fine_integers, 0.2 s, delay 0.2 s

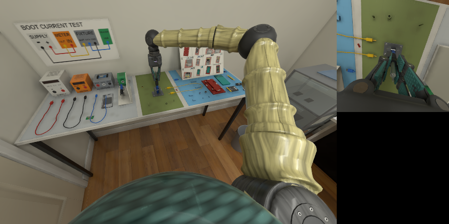R 847 -171 946, 0 0 -100, 16 99 0, 17. Base. Camera 126 -25 1372, 65 -21 -73, -31 -95 0
84683,-17137,94647,-2526,-31297,15,1666,0,0,0

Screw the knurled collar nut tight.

84615,-17152,94709,-15325,-27389,62,0,-17,2,-3
